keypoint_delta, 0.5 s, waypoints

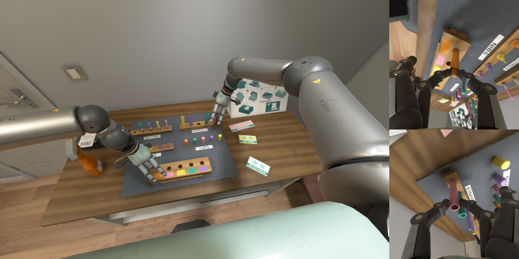R 126 583 606, -26 96 1, -17 -4 -99, 13, tips 0 -16 144, 23 90 139, 0 15 146, -23 90 139. L -181 565 275, 26 96 10, -49 4 87, 10, tips 0 16 145, 23 -78 144, 0 -12 147, -23 -78 144. Base. Camera 713, 0 78 63, 100 0 0

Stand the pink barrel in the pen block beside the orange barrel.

R480437462497500487501501513t500509497i500489506m500485494r500489506 L500501499488501521511499479t500511500i500483490m500486499r500483490 B500500500
